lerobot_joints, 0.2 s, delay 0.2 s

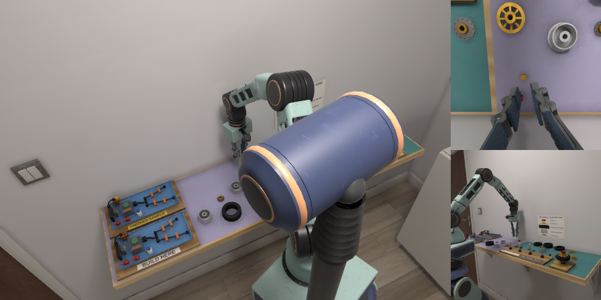R joints 38 35 20 97 -14 51 -7, 505 -201 72, 0 0 -100, 9 100 0, 20. Torso joints 354. Base. Camera -187 396 1005, 57 -43 -70, -68 -72 -11
{"j1.pos": 37.7, "j2.pos": 34.7, "j3.pos": 19.9, "j4.pos": 96.8, "j5.pos": -14.4, "j6.pos": 51.2, "j7.pos": -7.0, "grip.pos": 15, "t1.pos": 353.6, "forward.pos": 0.0, "left.pos": 0.0, "turn_left.pos": 0.0}

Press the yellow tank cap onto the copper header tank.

{"j1.pos": 38.5, "j2.pos": 37.4, "j3.pos": 19.9, "j4.pos": 100.0, "j5.pos": -16.8, "j6.pos": 45.7, "j7.pos": -5.6, "grip.pos": 17, "t1.pos": 353.3, "forward.pos": 0.0, "left.pos": -0.2, "turn_left.pos": 0.0}
